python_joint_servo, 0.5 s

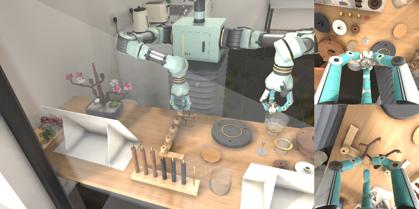R joints 103 11 -108 110 -106 80 -112, 403 27 877, -1 7 -100, 100 9 0, 32, tips 0 -24 146, 21 12 147, -21 12 146. L joints 114 63 -100 90 -124 126 -67, 478 434 1020, 0 0 -100, 65 -76 0, 34, tips 0 25 146, 23 -13 146, -21 -12 146. Torso joints 304. Base. Camera 1324 362 1577, -73 -38 -57, -41 91 -8
right.servo_j([1.793, 0.189, -1.883, 1.917, -1.850, 1.396, -1.954])
right.gripper.move(0.032)
right.move_thumb(0.000, -0.024, 0.146)
right.move_index(0.021, 0.012, 0.147)
right.move_middle(-0.021, 0.012, 0.146)
left.servo_j([1.986, 1.104, -1.746, 1.575, -2.163, 2.200, -1.162])
left.gripper.move(0.034)
left.move_thumb(0.000, 0.025, 0.146)
left.move_index(0.023, -0.013, 0.146)
left.move_middle(-0.021, -0.012, 0.146)
torso.move(0.304)
base.move(0.000, 0.000, 0.000)

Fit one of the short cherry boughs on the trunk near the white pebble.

right.servo_j([1.783, 0.183, -1.890, 1.910, -1.854, 1.388, -1.968])
right.gripper.move(0.033)
right.move_thumb(0.000, -0.023, 0.146)
left.gripper.move(0.019)
left.move_thumb(0.001, 0.012, 0.141)
left.move_index(0.007, -0.001, 0.138)
left.move_middle(-0.009, -0.006, 0.141)
base.move(0.000, 0.000, 0.001)
